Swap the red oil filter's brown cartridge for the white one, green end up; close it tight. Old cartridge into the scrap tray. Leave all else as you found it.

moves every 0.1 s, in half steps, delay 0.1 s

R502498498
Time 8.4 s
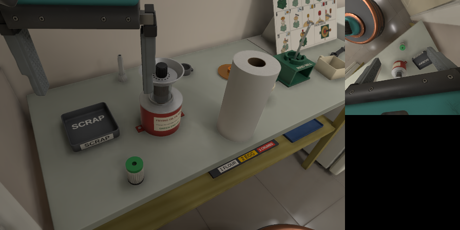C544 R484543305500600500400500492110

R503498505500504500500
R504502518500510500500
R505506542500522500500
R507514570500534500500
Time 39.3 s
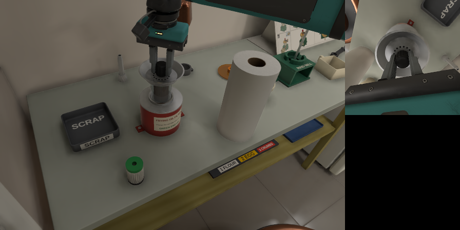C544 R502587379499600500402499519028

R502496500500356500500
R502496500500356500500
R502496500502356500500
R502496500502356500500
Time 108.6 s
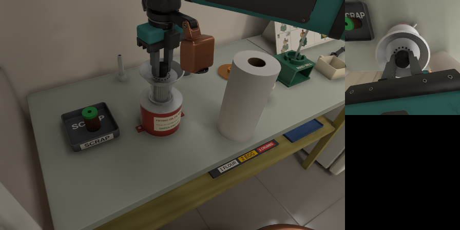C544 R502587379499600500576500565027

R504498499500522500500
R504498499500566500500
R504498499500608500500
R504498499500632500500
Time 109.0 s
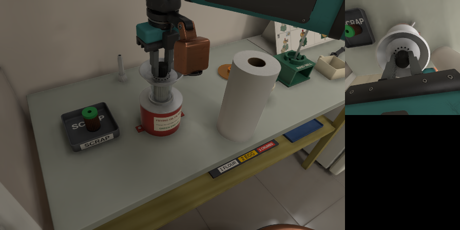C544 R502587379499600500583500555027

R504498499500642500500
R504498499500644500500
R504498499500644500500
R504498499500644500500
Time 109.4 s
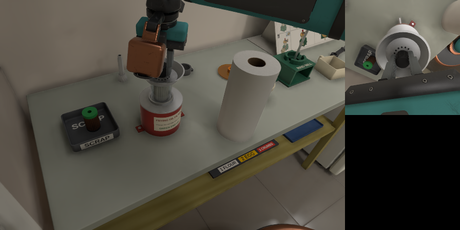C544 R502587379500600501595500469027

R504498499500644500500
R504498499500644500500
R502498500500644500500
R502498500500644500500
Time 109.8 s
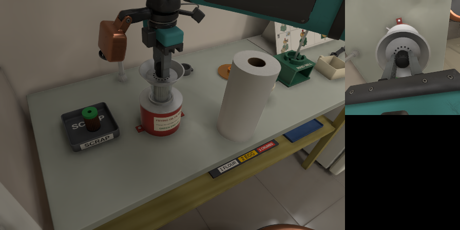C544 R502587379500600500550500414027

R502498500500644500500
R502498500500644500500
R502498500500644500500
R502498500500644500500
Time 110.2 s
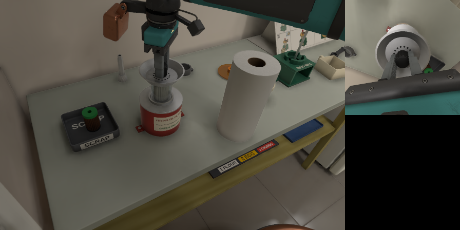C544 R502587379501600500460500408027

R502498502500644500500
R502498502500644502500
R502498502500644502500
R502498502500644502500
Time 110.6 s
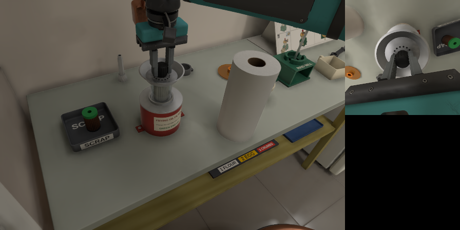C544 R502587379501600499405500468027

R502498502500644502500
R502498502500644500500
R502498502500644500500
R504498501502644500500
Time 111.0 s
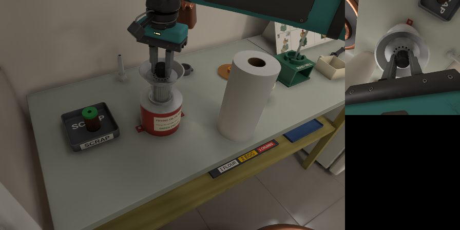C544 R502587379500600499413501549027

R504498501502644500500
R504498501502644500500
R504498501502644500500
R504498501502644500500
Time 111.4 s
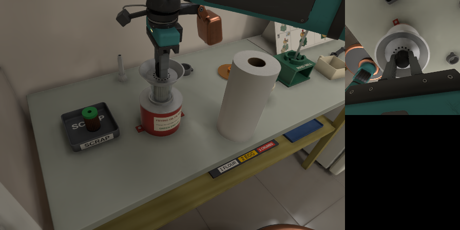C544 R502588379500600499468501595027

R504498501502622500500
R504498501502580500500
hold
hold
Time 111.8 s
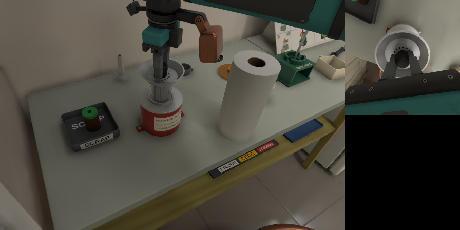C544 R502588379499600500538501593027

hold
hold
R502498498500500500500
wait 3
R502498500500500500510
R502498500500500500509
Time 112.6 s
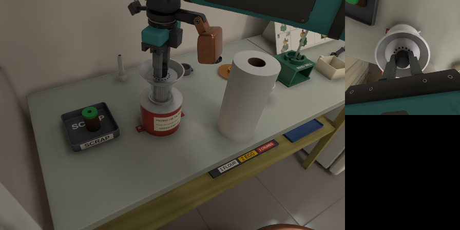C544 R502588379499600500543500590027

R502496498500498500500
R503496497500470500500
R506496499502428500500
R506496499502392500500
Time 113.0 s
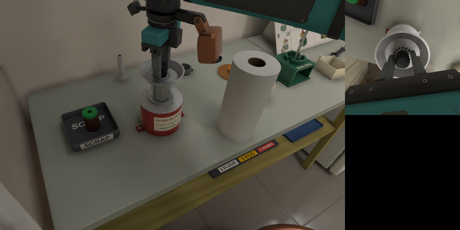C544 R502588379500600500539500592036

R504496499500374500500
R502498498500368500500
R502498498500366500500
R502498498500366502500
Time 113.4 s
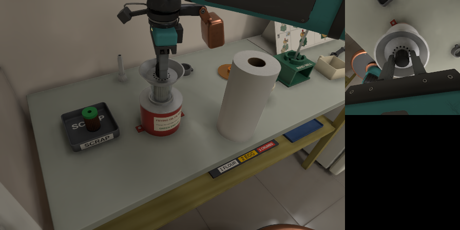C544 R502587379500600499473501596036

R503496497500366502500
R502496500500368500500
R502496500502368500500
R502498498502368500500
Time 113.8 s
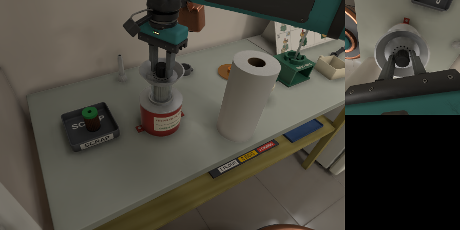C544 R502587379500600499413500549036

R503498497500366502500
R503496497500366502500
R504496499500366500500
R502496500500368500500
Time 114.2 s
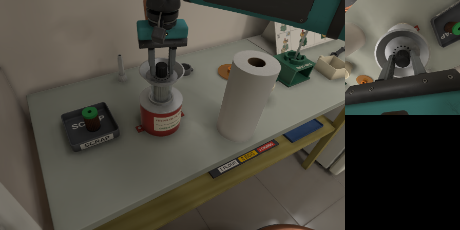C544 R502588379500600499404500473036

R502498498500368500500
R502498498500368500500
R503498497500368500500
R502496500500366500500
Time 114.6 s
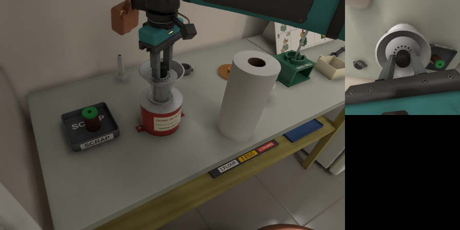C544 R502588379501600500450500413036

R502496500498366500500
R502496500498366500500
R502498498498368500500
R502498498500368500500
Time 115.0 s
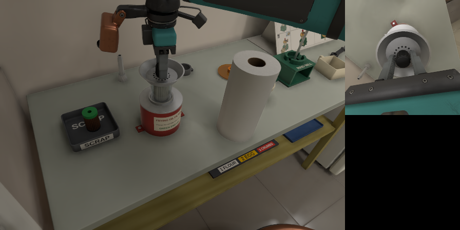C544 R502587379501600500517500401036

R502498498500368500500
R502498500500368500500
R504498499500368500500
R504496499500366500500
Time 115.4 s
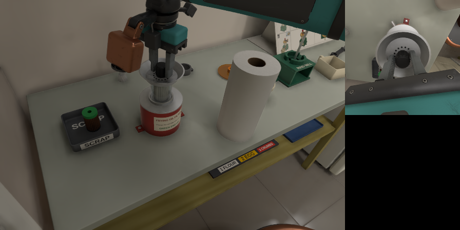C544 R502588379500600501586500450036

R502496498500366500500
R502496498500366500500
R502498498500368498500
R502498498500398498500
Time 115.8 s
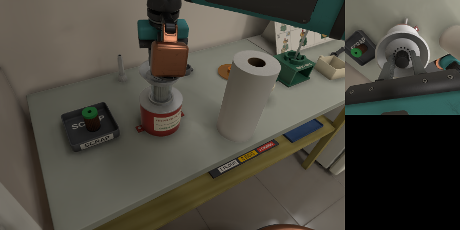C544 R502587379499600501597500526036

hold
R502498498500478500500
R502496498500494500464
hold
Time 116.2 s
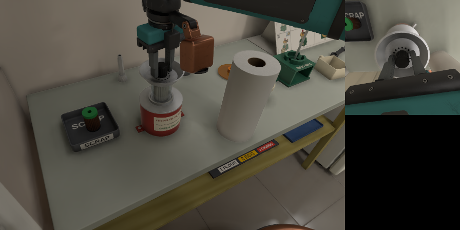C544 R502588379500600500576500565036

hold
hold
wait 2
R504498499500548500500
R504498499500594500500
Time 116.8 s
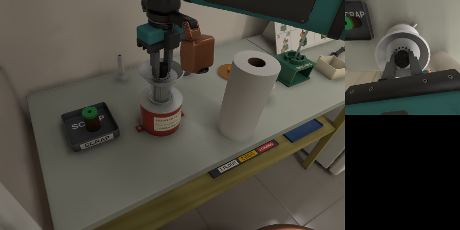C544 R502588379500600500575500566028

R504498499500630500500
R504498499500636500500
R504498499500624500500
R504498499500608500500
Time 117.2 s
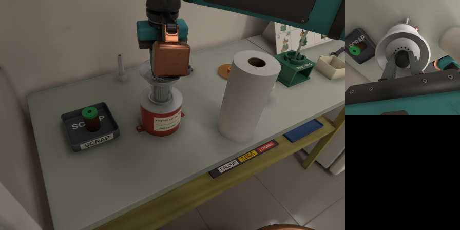C544 R502588379500600500599500510028

R504498499500596500500
R504498499500590500500
R504498499500588500500
R504498499500588500500
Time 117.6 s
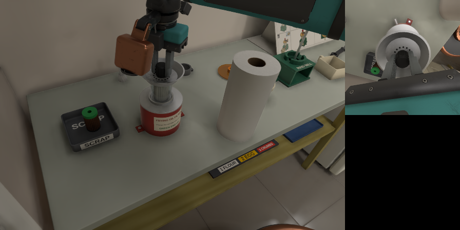C544 R502588379500600500588500453028

R504498499500588500500
R502498500500588500500
R502498500500588500500
R502498500500588500500
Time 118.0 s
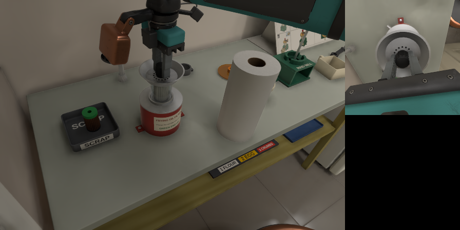C544 R502588379500600500554500416028

R502498500500588500500
R502498500500588500500
R502498500500588500500
R502498500500588500500
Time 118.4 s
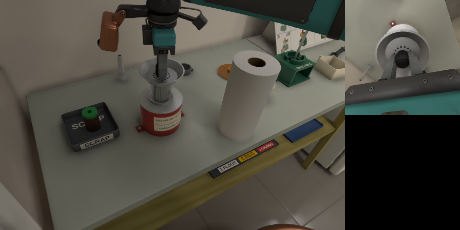C544 R502588379500600500506500400028

R502498500500588500500
R502498500500588500500
R502498500500588500500
R502498500500588500500
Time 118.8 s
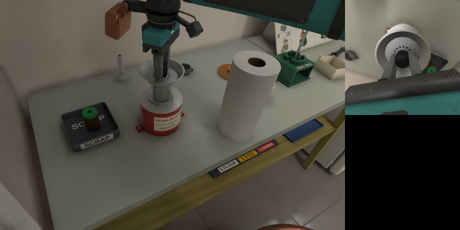C544 R502588379500600500457500410028

R502498502500588500500
R502498502500588500500
R502498502500588500500
R502498502500588500500
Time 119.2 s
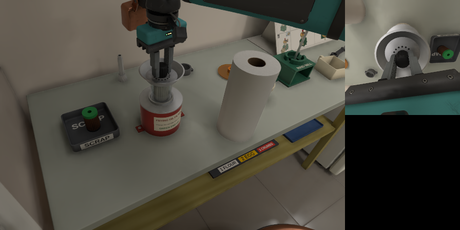C544 R502588379500600500418500443028

R502498502500588500500
R502498502500588500500
R502498502500588500500
R502498502500588500500
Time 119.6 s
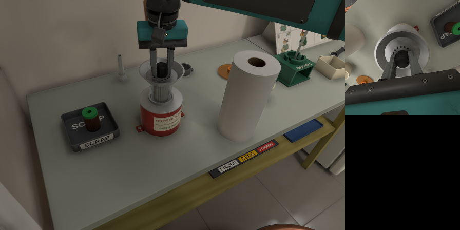C544 R502588379500600499401500490028

R502498502500588500500
R502498502500588500500
R504498501500588500500
R504498501500588500500
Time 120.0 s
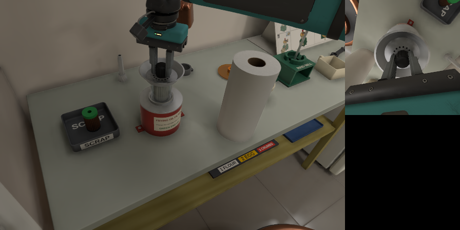C544 R502588379500600499408500539028

R504498501500588500500
R504498501500588500500
R504498501500588500500
R504498501500588500500
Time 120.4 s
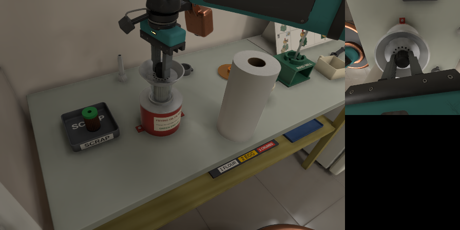C544 R502588379500600499439500579028

R504498501500588500500
R504498501500586500500
R502498500500572500500
R500498500500554500500
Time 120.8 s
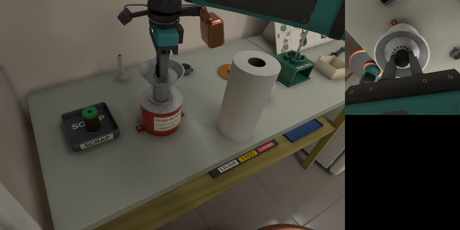C544 R503588379499600500484500599028

R498498500500542500500
R502498500500486500500
hold
hold
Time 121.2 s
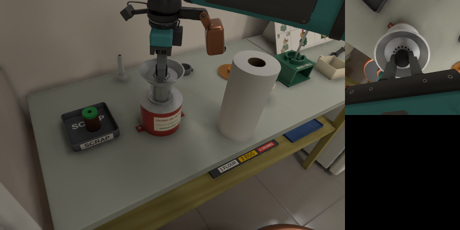C544 R502588379499600500505500600027

hold
hold
R502496498500500500500
hold
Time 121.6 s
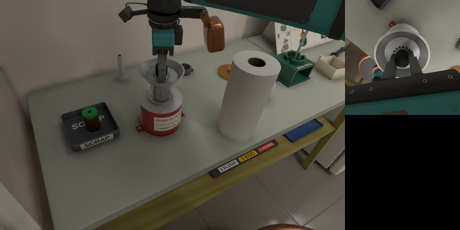C544 R502588379499600500495500600027

hold
hold
R503496497500502500519
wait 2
R502498500
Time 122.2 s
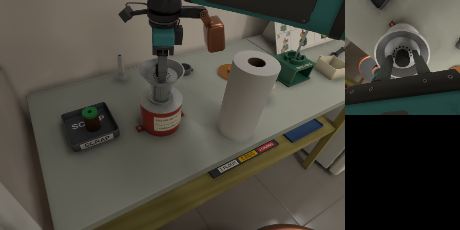C544 R503588379500600500496500600046

hold
hold
hold
R503486497500498500500
R503474497500496500534
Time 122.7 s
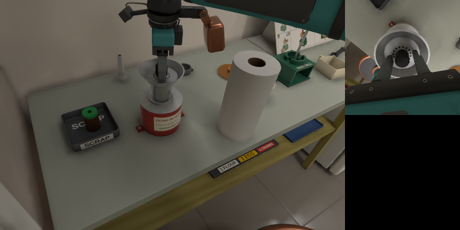C544 R502588379500600499496501600046

R504454499
R505436497
R517420486
R531412475
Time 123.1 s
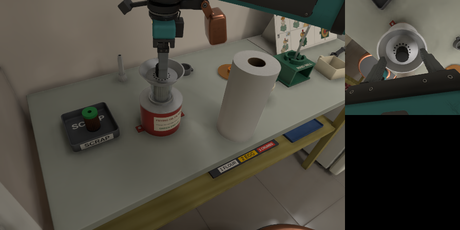C544 R503582379500600499495501600080

R549412461
R559418452
R557432453
R549448461
